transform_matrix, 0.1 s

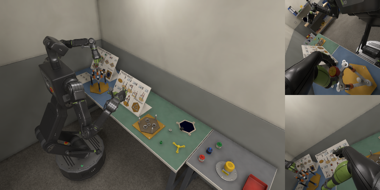R 277 -381 376, 23 92 -31, 97 -25 0, 96, tips 15 -12 123, 21 106 124, 4 106 125, -13 107 122, -28 104 102. L 441 193 297, 1 1 -100, 28 96 1, 29, tips 15 -24 124, 25 -67 126, 6 -68 125, -10 -42 56, -22 -41 51. Base. Camera -284 -1211 1141, 55 55 -63, 73 -68 4
right matrix: 0.079 0.969 0.234 0.277 0.299 -0.247 0.922 -0.381 0.951 -0.003 -0.309 0.376; gripper: 0.096; thumb: 0.015 -0.012 0.123; index: 0.021 0.106 0.124; middle: 0.004 0.106 0.125; ring: -0.013 0.107 0.122; little: -0.028 0.104 0.102
left matrix: -0.960 0.279 0.014 0.441 0.279 0.960 0.005 0.193 -0.012 0.009 -1.000 0.297; gripper: 0.029; thumb: 0.015 -0.024 0.124; index: 0.025 -0.067 0.126; middle: 0.006 -0.068 0.125; ring: -0.010 -0.042 0.056; little: -0.022 -0.041 0.051
base: 0.000 0.000 0.000

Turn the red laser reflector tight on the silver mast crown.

right matrix: 0.079 0.969 0.234 0.277 0.296 -0.247 0.923 -0.381 0.952 -0.003 -0.307 0.376
left matrix: -0.724 0.690 0.014 0.442 0.690 0.724 0.005 0.193 -0.007 0.013 -1.000 0.297; gripper: 0.014; thumb: 0.016 -0.037 0.122; index: 0.023 -0.059 0.124; middle: 0.006 -0.063 0.123; ring: -0.011 -0.043 0.056; little: -0.021 -0.041 0.051
